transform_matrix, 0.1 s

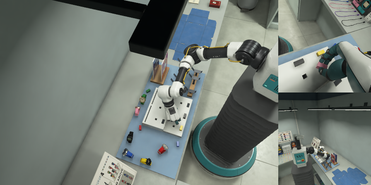R 353 -339 93, -18 2 -98, 56 82 -9, 10, tips 15 35 124, 24 59 126, 6 60 125, -10 43 56, -22 41 51. Base. Camera 870 -93 1397, -34 -36 -87, -63 77 -7
matrix: -0.809 0.559 -0.183 0.353 0.565 0.825 0.018 -0.339 0.161 -0.089 -0.983 0.093; gripper: 0.010; thumb: 0.015 0.035 0.124; index: 0.024 0.059 0.126; middle: 0.006 0.060 0.125; ring: -0.010 0.043 0.056; little: -0.022 0.041 0.051
base: 0.000 0.000 0.000

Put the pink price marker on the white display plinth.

matrix: -0.931 0.317 -0.184 0.312 0.314 0.948 0.043 -0.338 0.188 -0.018 -0.982 0.091; gripper: 0.000; thumb: 0.017 0.047 0.120; index: 0.023 0.052 0.124; middle: 0.006 0.055 0.123; ring: -0.010 0.042 0.056; little: -0.021 0.041 0.051
